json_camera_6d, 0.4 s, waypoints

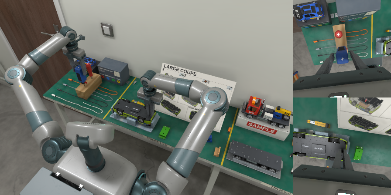R 23 90 1285, 4 69 72, 89 30 -33, 8. L -415 -163 1409, 3 70 72, 90 30 -33, 67. Base. Camera 1880, -4 -69 -72
{"right": {"position": [0.023, 0.090, 1.285], "rotation": [0.446, -0.657, 0.608, 0.894, 0.298, -0.334], "gripper": 0.008}, "left": {"position": [-0.415, -0.163, 1.409], "rotation": [0.442, -0.653, 0.615, 0.897, 0.297, -0.329], "gripper": 0.067}, "base": [0.000, 0.000, 0.000]}

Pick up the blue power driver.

{"right": {"position": [0.023, 0.089, 1.284], "rotation": [0.444, -0.657, 0.610, 0.895, 0.297, -0.332], "gripper": 0.006}, "left": {"position": [-0.414, -0.131, 1.441], "rotation": [0.444, -0.652, 0.614, 0.895, 0.297, -0.332], "gripper": 0.067}, "base": [0.000, 0.000, 0.000]}
